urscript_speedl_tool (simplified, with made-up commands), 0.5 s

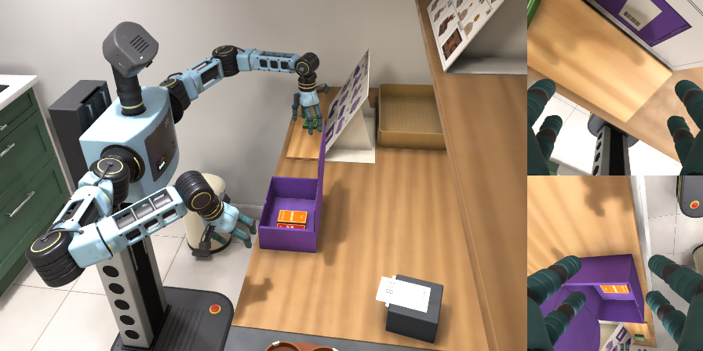R -113 810 899, 32 89 33, -89 16 42, 56, tips 18 -36 131, 19 36 131, -19 37 131, -19 -36 131. L 106 865 1545, -1 100 -1, 42 0 -91, 101, tips 19 59 131, 19 -58 131, -19 -58 131, -19 58 131. Base. Camera 1838, -3 58 82, 100 6 0

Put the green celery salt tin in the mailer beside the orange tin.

right: speedl(in_tool([-0.001, 0.000, 0.000, 0.00, 0.00, 0.00]), a=5)
right: rq_move(126)
right: set_thumb([0.000, 0.000, 0.000])
right: set_index([0.000, 0.000, 0.000])
right: set_middle([0.000, 0.000, 0.000])
right: set_ring([0.000, 0.000, 0.000])
left: speedl(in_tool([0.089, -0.148, 0.016, 0.00, 0.00, 0.70]), a=5)
left: rq_move(26)
left: set_thumb([0.000, 0.000, 0.000])
left: set_index([0.000, 0.000, 0.000])
left: set_middle([0.000, 0.000, 0.000])
left: set_ring([0.000, 0.000, 0.000])
set_base([0.000, 0.000, 0.000])
